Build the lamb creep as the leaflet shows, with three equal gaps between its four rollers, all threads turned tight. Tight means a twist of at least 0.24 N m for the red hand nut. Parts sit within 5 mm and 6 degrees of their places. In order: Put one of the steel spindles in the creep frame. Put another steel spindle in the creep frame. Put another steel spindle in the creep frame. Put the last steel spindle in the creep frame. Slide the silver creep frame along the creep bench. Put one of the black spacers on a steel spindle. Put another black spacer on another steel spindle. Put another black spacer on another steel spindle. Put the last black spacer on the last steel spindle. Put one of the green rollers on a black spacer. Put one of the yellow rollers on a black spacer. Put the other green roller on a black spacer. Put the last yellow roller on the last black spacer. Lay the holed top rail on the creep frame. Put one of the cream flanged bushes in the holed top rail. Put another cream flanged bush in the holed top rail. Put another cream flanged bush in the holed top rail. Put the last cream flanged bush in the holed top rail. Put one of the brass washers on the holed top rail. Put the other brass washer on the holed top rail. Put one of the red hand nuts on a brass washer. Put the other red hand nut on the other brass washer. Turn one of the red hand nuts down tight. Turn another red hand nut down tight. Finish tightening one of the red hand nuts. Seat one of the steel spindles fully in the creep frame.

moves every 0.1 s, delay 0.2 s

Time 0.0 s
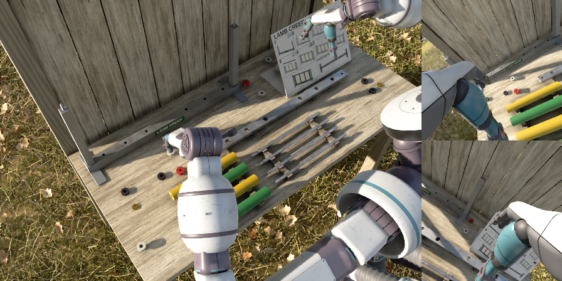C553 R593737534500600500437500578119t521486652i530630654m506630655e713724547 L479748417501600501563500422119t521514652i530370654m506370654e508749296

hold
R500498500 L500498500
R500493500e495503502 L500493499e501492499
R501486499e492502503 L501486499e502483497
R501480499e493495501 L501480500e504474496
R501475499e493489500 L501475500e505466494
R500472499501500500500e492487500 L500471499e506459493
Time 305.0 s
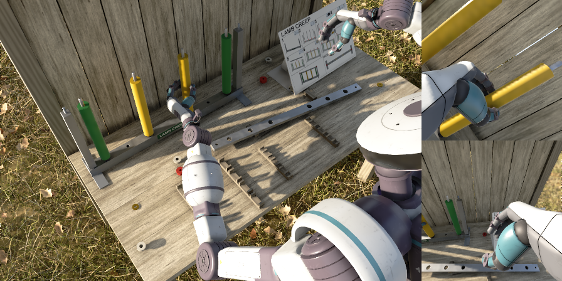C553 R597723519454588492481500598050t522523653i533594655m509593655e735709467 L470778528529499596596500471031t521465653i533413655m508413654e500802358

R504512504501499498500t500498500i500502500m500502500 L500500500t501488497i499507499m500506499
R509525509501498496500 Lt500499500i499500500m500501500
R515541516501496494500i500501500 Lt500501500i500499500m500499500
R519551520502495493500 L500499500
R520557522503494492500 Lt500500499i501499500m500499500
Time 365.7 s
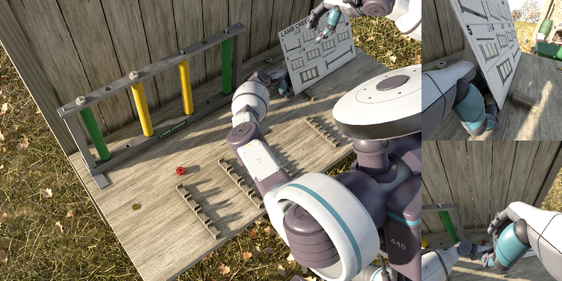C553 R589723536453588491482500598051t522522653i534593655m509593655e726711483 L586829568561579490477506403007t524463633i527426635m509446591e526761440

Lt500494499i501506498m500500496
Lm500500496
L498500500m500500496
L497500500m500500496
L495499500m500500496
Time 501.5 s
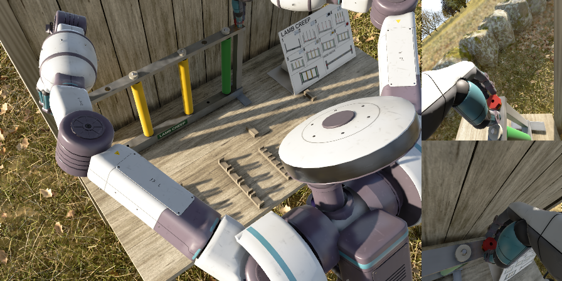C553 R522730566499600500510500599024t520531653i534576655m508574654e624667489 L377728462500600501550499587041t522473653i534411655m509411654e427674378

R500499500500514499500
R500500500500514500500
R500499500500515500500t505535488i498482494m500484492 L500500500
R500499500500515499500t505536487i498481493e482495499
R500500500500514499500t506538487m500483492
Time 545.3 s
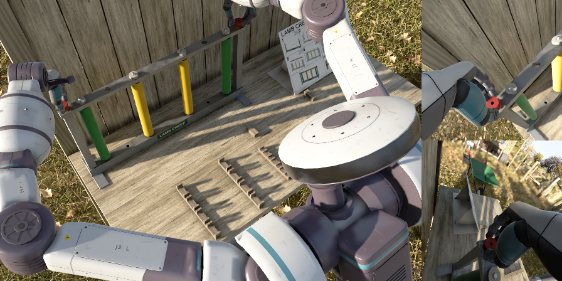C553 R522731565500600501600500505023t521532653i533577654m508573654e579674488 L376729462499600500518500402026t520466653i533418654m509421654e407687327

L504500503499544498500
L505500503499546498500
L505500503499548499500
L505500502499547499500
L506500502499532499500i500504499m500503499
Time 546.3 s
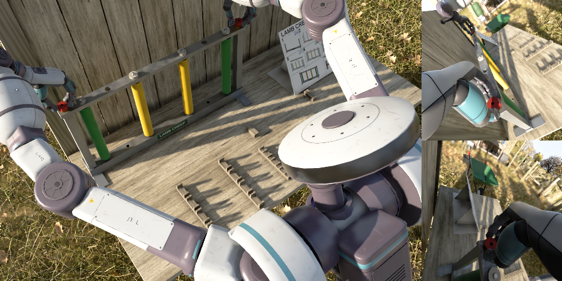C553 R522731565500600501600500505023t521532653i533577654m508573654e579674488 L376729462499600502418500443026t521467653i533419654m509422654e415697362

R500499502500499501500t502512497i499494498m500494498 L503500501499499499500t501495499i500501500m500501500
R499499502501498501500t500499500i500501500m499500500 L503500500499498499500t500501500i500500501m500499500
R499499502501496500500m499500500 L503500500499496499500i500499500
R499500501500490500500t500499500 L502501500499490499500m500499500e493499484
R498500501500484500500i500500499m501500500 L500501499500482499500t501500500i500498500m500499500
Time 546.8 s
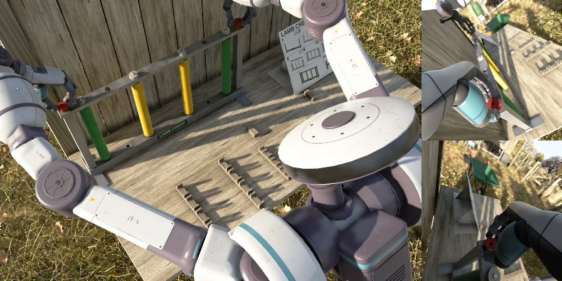C553 R522730566500600501600500508027t520530653i533579655m507575655e580673488 L376728463499600501419500441030t520470654i534419655m509421654e414697362

R499500500500481500500t501498500i500502500m501502499 L500500498500469500500t501501500i500497500m500497500
R499500500500480500500t501495500i500506500m501507499 L501501498500458499500t501504499i500494500m500492500
R499500500500481500500t501494500i500510500m501514498 L502500499500454499500i500496500m500492500e486499442
R500500500500482501500t500497500i500507500m501514499 L502501500501455499500t501502499i500497500
R501501500500483501500t500501500i500503500m501507500e522490500 L502500500501457499500t500499500
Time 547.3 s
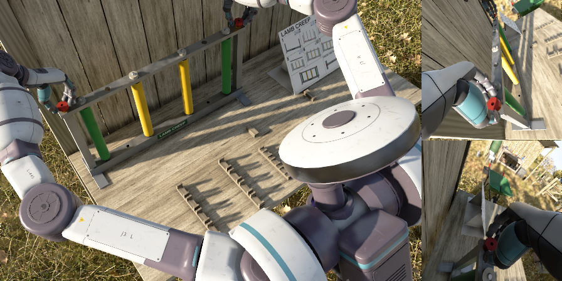C553 R521730566500600501594499535035t521527653i533584655m508581655e589669489 L376729462499600500456499410037t521473653i534414654m509416654e407698339

R502501501500484500500t500503500m500500501 L502501500501459499500
R500499500500485500500 L501500500501460500500m500499501
R500501500500485500500m500498500 L500502500501460500500e500486487
R500501500500484501500 L501501500501459500500
R500500500500484501500 L501500500500458500500
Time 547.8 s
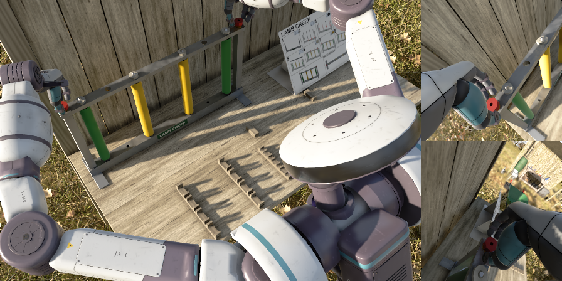C553 R521730566500600501577499563041t521527653i533588655m509589655e599666489 L377729462500600500535500406040t521473653i534412654m509411655e406692326

R501500501500483501500 L501501500500456500500
R500500501500482500500 L500501501500453500500
R500500500500481500500e522497499 L500501501499449500500
R500500500500480501500 L500500502499447500500
R501500500500479501500 L500500501499446501500e514490551
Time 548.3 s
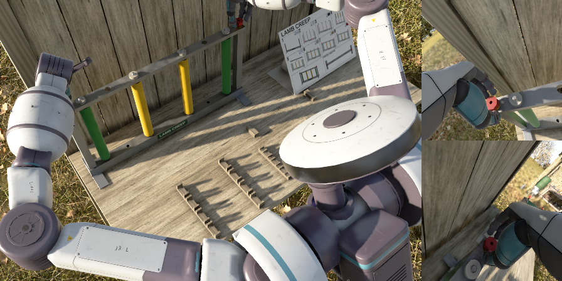C553 R521730566500600501557499582041t521527653i533588655m509589654e609665489 L377729462501600501587500451040t521473653i534412654m509411655e408687335

R502500501500479501500 L500501501498446501500
R500499500500479501500e516502501 L501500501498446501500e521493559
R500501500500480500500 L501502501498446500500e527485559
R500501500500480501500 L501501500498446500500e534472559
R501498501500480501500 L501498500498447500500e539471560
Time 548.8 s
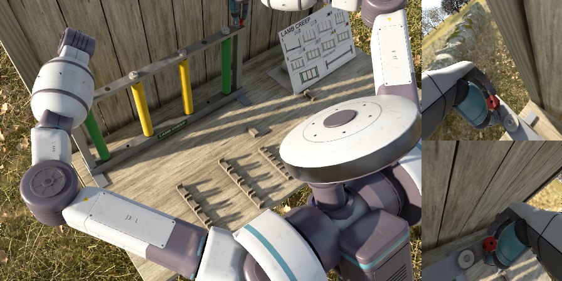C553 R521731566501600501519499598041t521527653i533588655m509589654e621665489 L377730462501600502586498550040t521473653i534412654m509411655e416683361

R503501500499486500500 L501497499498463501500e530483543
R501499500500494501500 L501496500498483501500
R499500499
hold
hold
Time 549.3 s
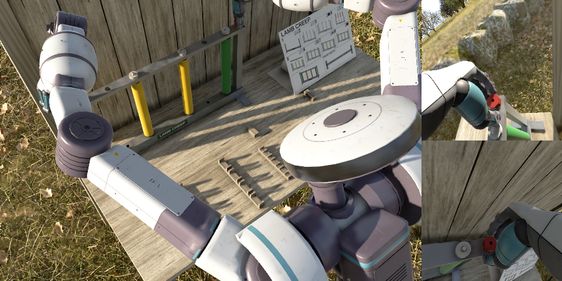C553 R522731566500600501499499600041t521527653i533588655m509589654e628667489 L377729462500600501550499587041t521472653i534412654m509411655e427675378

hold
L501499501
R501501501
hold
R500500500
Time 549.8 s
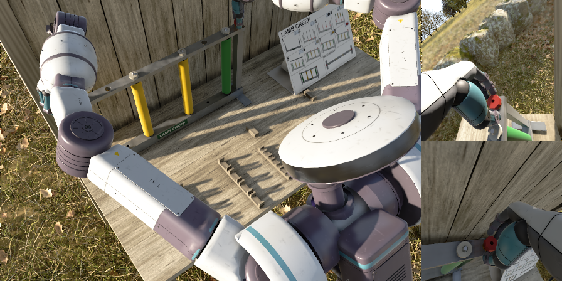C553 R522730566499600501499499600041t521527653i533588655m509589654e627667489 L377729462500600500550500587041t521472653i534412654m509411655e427675378

hold
hold
R501500501t500503500i500497500m500497500
R500500502t500505500i500495500m500495500
R500500502i500495500m500495500
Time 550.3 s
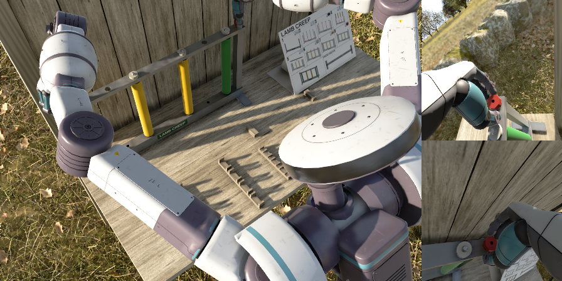C553 R522730566499600501499499600041t521527653i533588655m509589654e628667489 L377729462500600500550500587041t521472653i534412654m509411655e427675378

R500500502t500499500i500495500m500495500
Rt500499500i500495500m500495500
Ri500495500m500495500
Ri500495500m500495500
Ri500495500m500495500
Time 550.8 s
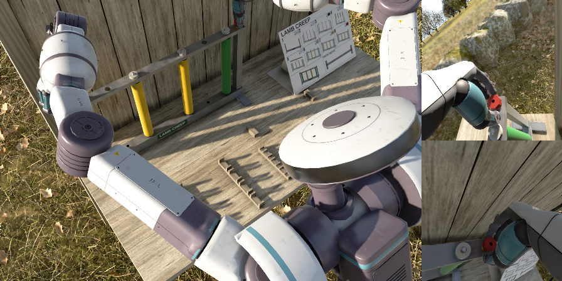C553 R522730567499600501499499600033t521527654i533580655m509581654e627667489 L377729462500600500550500587041t521472653i534412654m509411655e427675378

Ri500495500m500495500
Ri500500499m500495500
Rt500504499i500498499m500499499
Rt501518496i499492497m499495497
R500501499500501500500t503531492i498485496m499489495
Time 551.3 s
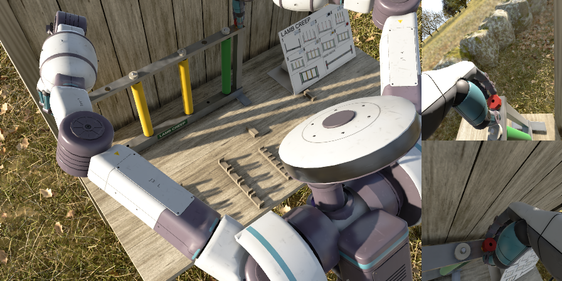C553 R522730567499600501499499600029t521527654i534577654m509575655e627667489 L377729462500600500550500587041t521472653i534412654m509411655e427675378

R500500500500503500500t503529492m499488495
R500500500500507500500
R500500500500511500500i497485495
R500500500500514500500t504529492m499488495
R500500501499515500500t504528492
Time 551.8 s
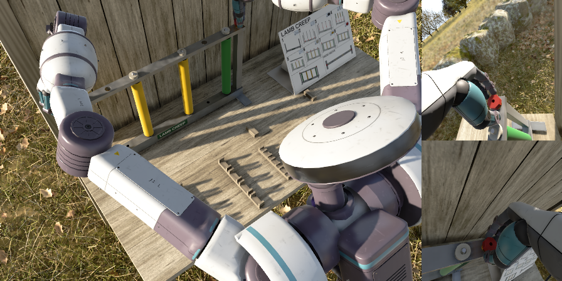C553 R522730567499600501506499600025t521530653i534576655m509574654e625667489 L377729462500600500550500587041t521472653i534412654m509411655e427675378

R500500500499515499500t504527492m499489495
R500500500500514499500t504531491i498484494m500488494
R500500500500514499500t504535489i497482493m500486493
R500500501500514500500t505538487i497480492m499484492e483496500
R499500501500515500500
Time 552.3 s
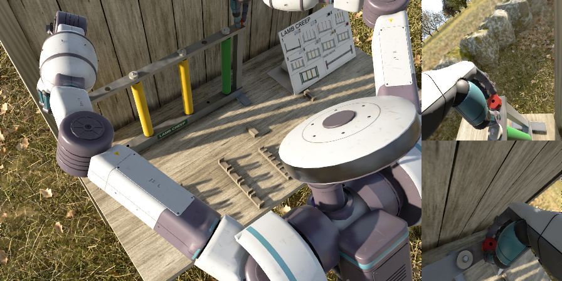C553 R522730566499600501534500594024t521530653i534576655m509574654e618666490 L377729462500600500550500587041t521472653i534412654m509411655e427675378

R499500500500515500500i497481493
R500500501500515499500
R500500501500514499500
R500500501500514499500
R500500501500515500500e481498499
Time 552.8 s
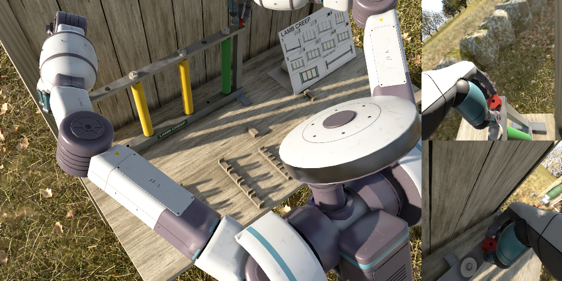C553 R522731566499600501557500582024t520530653i534575654m508574654e609665490 L377729462500600500550500587041t521472653i534412654m509411655e427675378

R500500501500515500500
R500500501500515500500
R499500501500511499500
R500500502500506499500
hold
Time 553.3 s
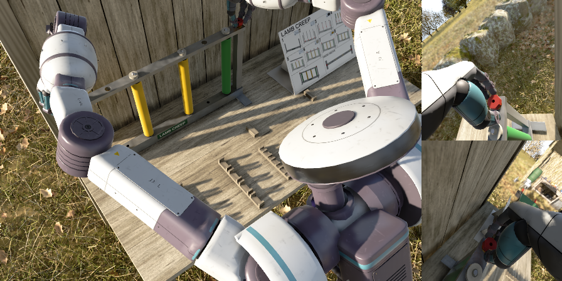C553 R522731566499600501575500566024t519530653i534575655m508574654e601666489 L377729462500600500550500587041t521472653i534412654m509411655e427675378

R500500502t508538487
hold
R500500502500501500500
R500500502500503500500
R500500502500507500500
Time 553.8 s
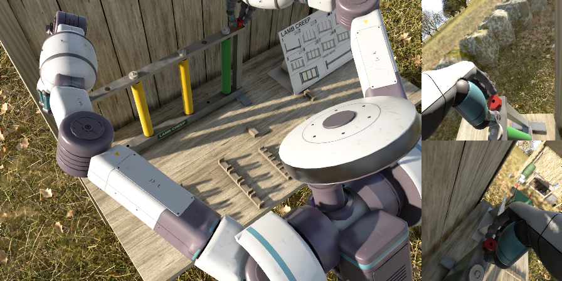C553 R522731566500600501577500564024t520530653i534575655m508573654e600666489 L377729462500600500550500587041t521472653i534412654m509411655e427675378

R500500502500511500500
R500500502500513500500
R500500502500514500500
R500500502500515500500
R500500502500515500500e482503498
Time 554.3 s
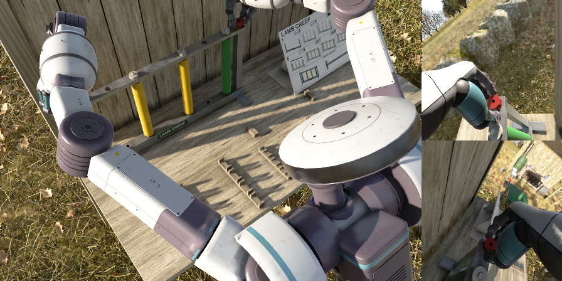C553 R522731566500600501587500549024t520530653i534575655m508573654e595668489 L377729462500600500550500587041t521472653i534412654m509411655e427675378

R500500502500515500500
R500500502500514500500
R500500503500514500500
R500500503500515500500
R500500503500515500500
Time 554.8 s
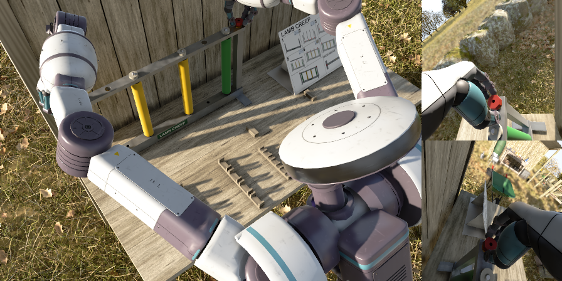C553 R522731565499600501596500528024t520530653i534575655m508574654e587671489 L377729462500600500550500587041t521472653i534412654m509411655e427675378

R500500503500514500500
R500500503500511500500
R501500503500506500500
Rt509538487i496480492m500485493
hold
